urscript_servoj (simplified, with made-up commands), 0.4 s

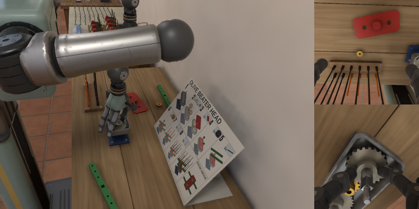R joints 101 12 -115 130 -64 -5 -16, 320 -39 118, -1 1 -100, -77 -64 0, 27, tips 0 -23 145, 23 82 144, 0 22 146, -23 82 144. L joints 138 50 -131 126 -72 23 -115, 428 273 284, -1 0 -100, -6 -100 0, 113, tips 0 67 145, 23 -101 130, 0 -64 147, -23 -101 130. Torso joints 740. Base. Camera 210 -762 746, 28 76 -59, 95 -30 8
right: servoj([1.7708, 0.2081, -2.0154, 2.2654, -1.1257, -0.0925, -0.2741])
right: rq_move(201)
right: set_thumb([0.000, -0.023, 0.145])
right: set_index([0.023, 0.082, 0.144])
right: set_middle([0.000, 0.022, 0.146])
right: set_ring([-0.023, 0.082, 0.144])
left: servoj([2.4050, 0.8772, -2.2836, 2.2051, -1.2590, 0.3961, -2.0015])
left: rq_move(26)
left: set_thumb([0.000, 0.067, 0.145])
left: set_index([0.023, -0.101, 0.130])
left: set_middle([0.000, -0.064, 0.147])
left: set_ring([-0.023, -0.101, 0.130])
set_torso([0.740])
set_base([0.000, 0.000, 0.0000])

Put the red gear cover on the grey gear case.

right: servoj([1.8999, 0.3791, -1.9698, 2.3521, -1.1552, 0.0364, -0.3469])
right: rq_move(174)
right: set_thumb([0.000, -0.030, 0.145])
right: set_index([0.023, 0.094, 0.136])
right: set_middle([0.000, 0.029, 0.146])
right: set_ring([-0.023, 0.092, 0.137])
left: servoj([2.0845, 0.8443, -2.2327, 2.1630, -1.1749, 0.1342, -2.1163])
left: rq_move(80)
left: set_thumb([0.000, 0.055, 0.146])
left: set_index([0.023, -0.102, 0.130])
left: set_middle([0.000, -0.047, 0.147])
left: set_ring([-0.023, -0.102, 0.130])
